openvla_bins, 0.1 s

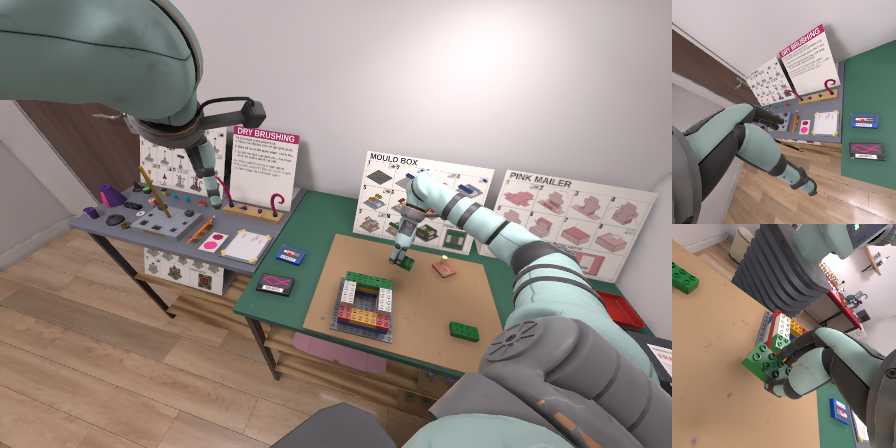R 180 94 641, -5 73 68, -55 55 -63, 27, tips 13 18 104, 18 58 105, 3 59 105. L -197 -60 351, -5 74 67, 52 59 -62, 81, tips 13 10 103, 18 -89 104, 3 -90 105. Base. Camera 599, 5 -74 -67

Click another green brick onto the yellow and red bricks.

119 139 115 128 121 122 40 128 128 128 128 128 128 128 128 128 128 128 128 128 128 128 255 128 128 128 128 128 128 128 128 128 128 128 128
